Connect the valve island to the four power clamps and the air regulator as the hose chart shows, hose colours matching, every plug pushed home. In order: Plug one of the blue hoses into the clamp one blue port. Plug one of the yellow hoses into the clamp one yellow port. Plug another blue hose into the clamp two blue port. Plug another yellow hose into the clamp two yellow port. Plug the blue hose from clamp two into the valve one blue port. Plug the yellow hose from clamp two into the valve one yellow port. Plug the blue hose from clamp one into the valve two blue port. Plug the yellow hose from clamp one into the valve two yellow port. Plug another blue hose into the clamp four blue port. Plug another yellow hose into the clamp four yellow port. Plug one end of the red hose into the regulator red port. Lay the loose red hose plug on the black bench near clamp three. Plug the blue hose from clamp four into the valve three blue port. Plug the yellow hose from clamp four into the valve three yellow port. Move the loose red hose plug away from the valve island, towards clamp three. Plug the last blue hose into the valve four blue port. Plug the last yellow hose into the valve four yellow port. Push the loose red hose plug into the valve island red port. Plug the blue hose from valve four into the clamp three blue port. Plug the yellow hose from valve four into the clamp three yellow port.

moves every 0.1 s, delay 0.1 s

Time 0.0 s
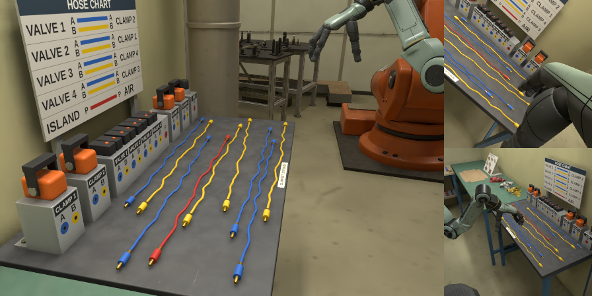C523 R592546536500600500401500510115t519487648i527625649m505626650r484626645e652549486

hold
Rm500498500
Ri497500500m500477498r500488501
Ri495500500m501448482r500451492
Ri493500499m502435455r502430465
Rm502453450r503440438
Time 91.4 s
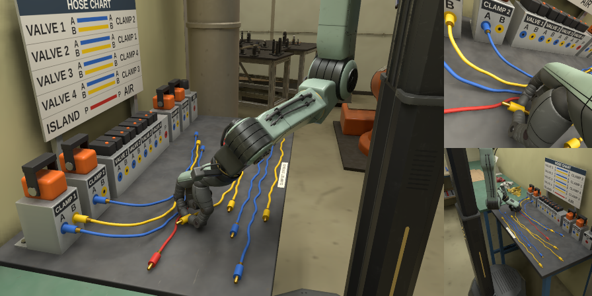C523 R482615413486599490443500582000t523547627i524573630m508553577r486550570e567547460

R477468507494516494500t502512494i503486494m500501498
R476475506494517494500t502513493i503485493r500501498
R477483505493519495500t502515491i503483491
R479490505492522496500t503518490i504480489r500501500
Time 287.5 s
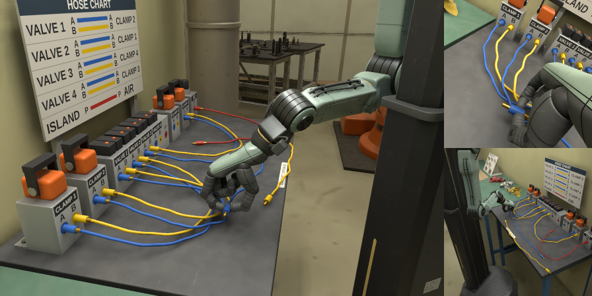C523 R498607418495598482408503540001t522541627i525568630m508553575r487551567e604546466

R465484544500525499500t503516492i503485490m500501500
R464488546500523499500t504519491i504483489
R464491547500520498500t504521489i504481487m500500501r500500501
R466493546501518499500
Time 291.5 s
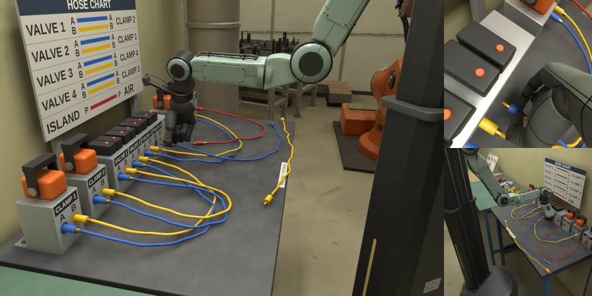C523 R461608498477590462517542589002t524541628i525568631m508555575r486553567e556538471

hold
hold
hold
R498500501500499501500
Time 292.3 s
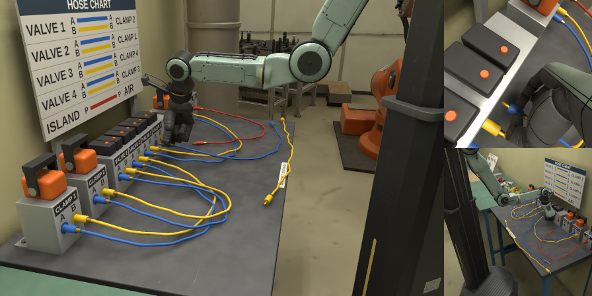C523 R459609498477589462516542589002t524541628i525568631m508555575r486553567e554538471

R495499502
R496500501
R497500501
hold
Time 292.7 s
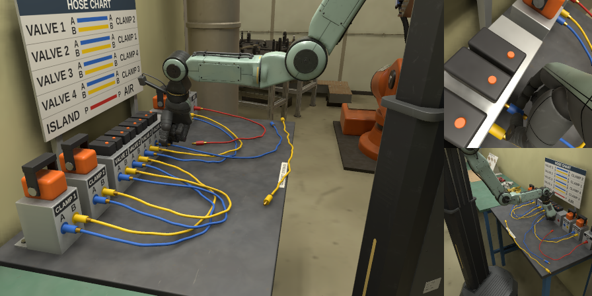C523 R457609499477589462516542589002t524541628i525568631m508555575r486553567e552537472

Rt503512495i502488493m500499501r500499501
Rt503514494i502486491
Rt503516493i502484490
R498500500500501499500t503520490i503481487
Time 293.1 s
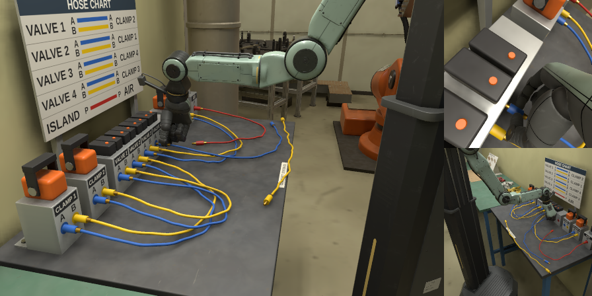C523 R457608499477589462516542589001t523541628i525568631m508554576r486552568e553537472

R496499500499505498500t503517492i503483490
R493498501498509496500t504519490i503481487
R491499502497511495500t505521489i504479486
R489499502497512495500t506522488i505478485
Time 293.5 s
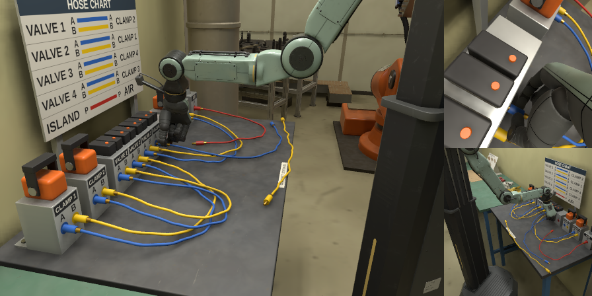C523 R456608499477590462526543586000t522542628i525568631m508554576r486552568e546533473

R489499502497512495500
R487498503497511495500i505479486
R486497504498509496500t506521488
R485497504499506498500
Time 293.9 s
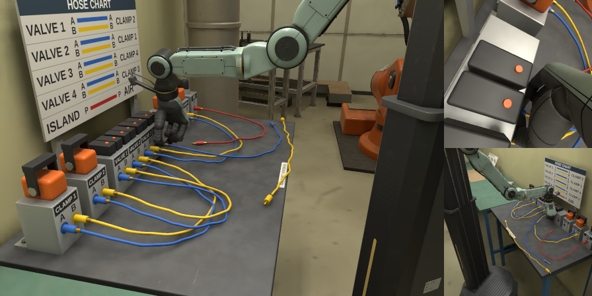C523 R453608499477590462543544578000t519542628i524568630m508554576r486552568e538528475

R488498503
hold
hold
R497499501
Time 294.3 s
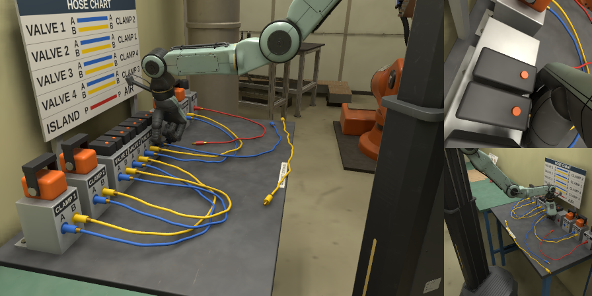C523 R453608499477590462547544576000t517543627i524568631m508554576r486552568e536527475

R504500500
R504500499
R503500499499500499500
hold
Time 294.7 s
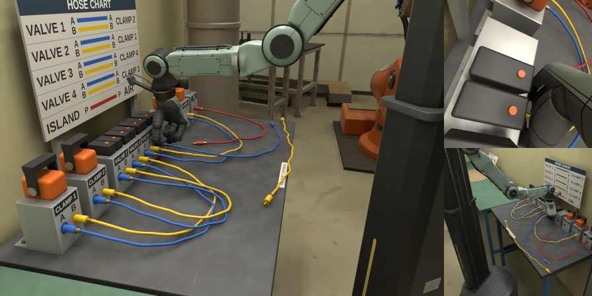C523 R453608499476590463547544577000t518542627i525567630m508554576r486552568e539529475

R503500500
hold
hold
R502500500501495502500
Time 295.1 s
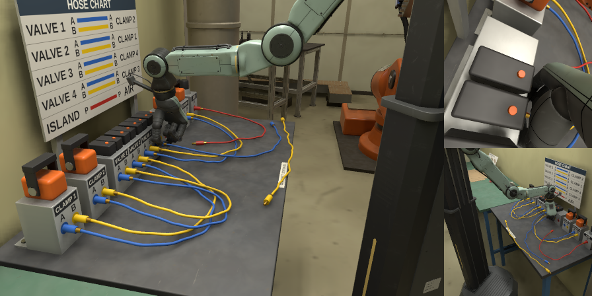C523 R453608499477589462547545576000t518542628i525567630m508554576r486552568e539528475

R502500500503490504500
R501500500503488505500
R500500500502490504500t505522488
R497499500500500500500t504520489i504480487
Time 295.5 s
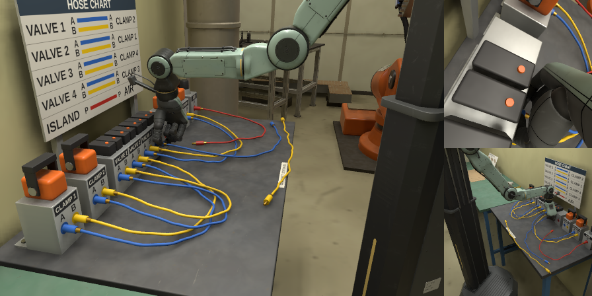C523 R453608499477590462531544584000t520542627i525568630m508554576r486552568e544532474

R494499500498510496500
R492499500497515495500t504518490i504482488r500500499
R490498500496515494500t506520489i504480487
R488498500497511495500t507521489i504479486
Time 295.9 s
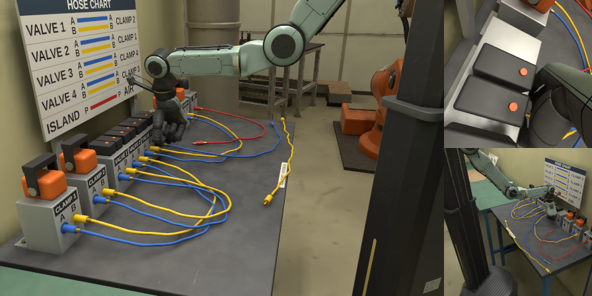C523 R453608499477590462550544574000t516543627i525568630m508554576r487552567e535526476

R486497500498506498500
R487497500499503500500t510520489
hold
hold
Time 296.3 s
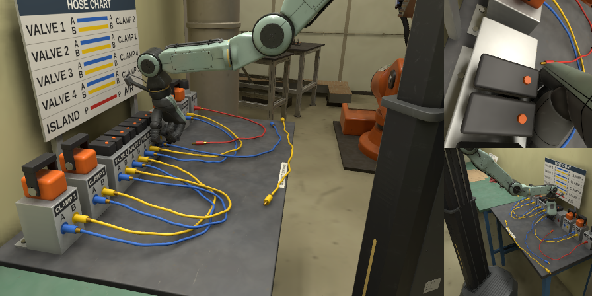C523 R452608499477589462556544570000t514544627i525568630m508554576r487552567e532523477

R496499500
R504500499
R504500499
hold
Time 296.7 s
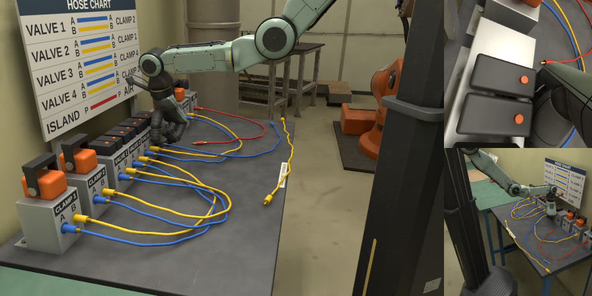C523 R453608499476589462555545570000t516543627i525568630m508554576r487552567e535526476

R502500499500500499500
hold
hold
R500500500500500500500
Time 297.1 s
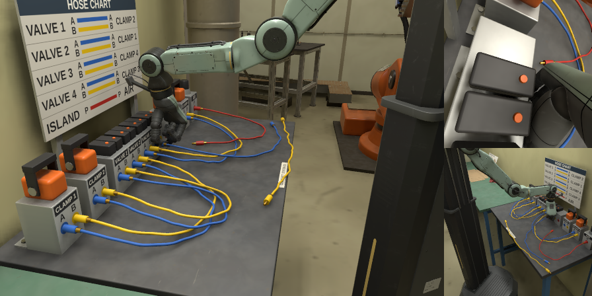C523 R453608499477589462555544570000t517543627i525567630m508554576r487552567e534525476

hold
hold
hold
Rt505513494i502487493
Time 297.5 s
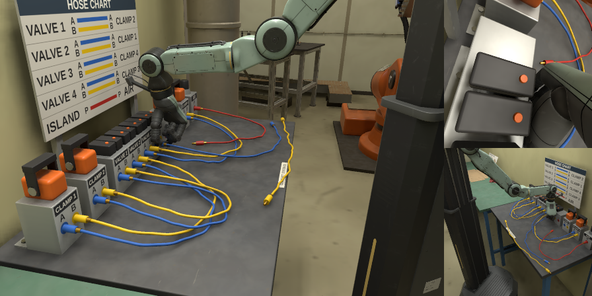C523 R453608499477589462555545570000t517543627i525567630m508554576r487552567e534525476

Rt501502499i500497499
Rt500499500i501500500
Ri501501500
Rt501500500i500501500
Rt501499500
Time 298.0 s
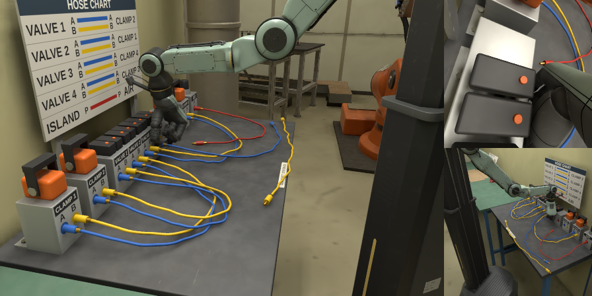C523 R453608499476589462555545570002t516541628i525569631m508554576r487552567e534525476

R500500499t501496500i499504500
Rt504492500i499510499m500499506r500498505
Rt505491501i498511499m500499507r500497507
Rt507492501i499506499m500500507r500497508
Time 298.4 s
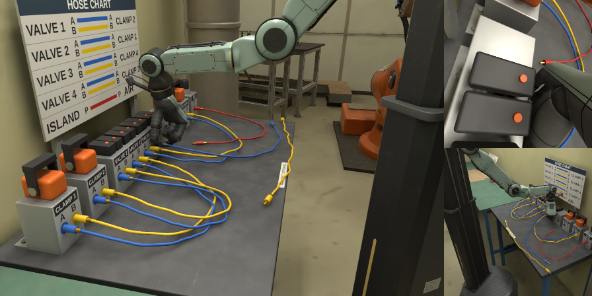C523 R453608499477589462555545570011t517535627i524578630m508553581r487549571e535525476

R498499501t508493502i500501500m500500507r500499507
R497499500t508494502m500500506r500500506
Rt508495502i500498501m499500505
hold
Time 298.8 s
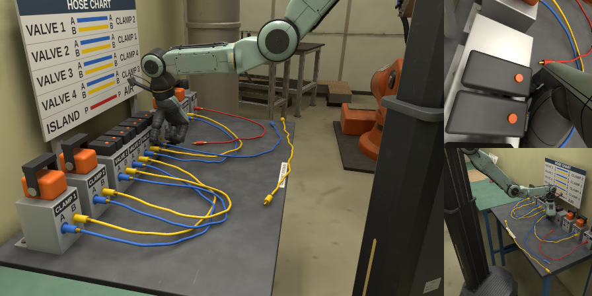C523 R454609499476589462555545571014t521532628i523578631m508553589r487548579e536526476

Rt507496501r500500501
R496495502
R502487504500501499500t507497501
R509482503501498499500
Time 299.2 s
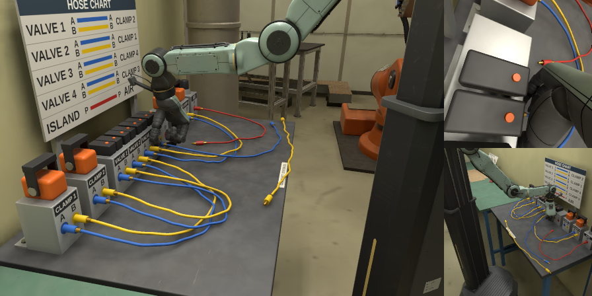C523 R456605500477590462554544571015t525531629i523578631m507553589r487548580e538528476

R519485495503491499500
R527490485504484499500t501500500
R532494478505478500500t496504500
R534497475506476500500t495505499
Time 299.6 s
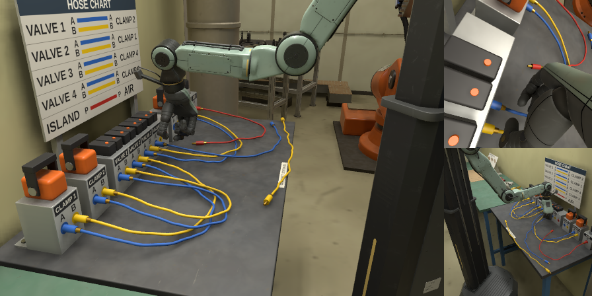C523 R468601493487592464533539586015t526532629i523578631m507553589r487548580e552536470

R534498473506476500500t495504499
R533498474506475501500
R532499475505475503500
R532499475505475504500
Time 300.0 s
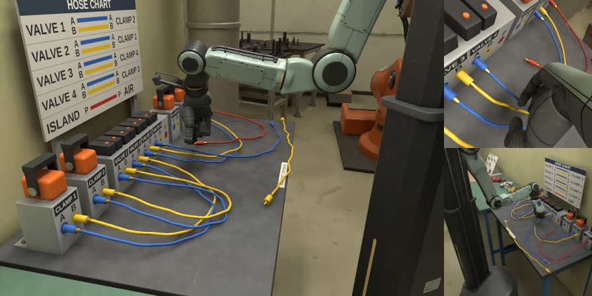C523 R483601481497595470497530595012t522535628i523578631m507553589r487548580e573544463

R533499475505475504500
R532499475504476505500
R531500476504476505500
R530501477504475505500
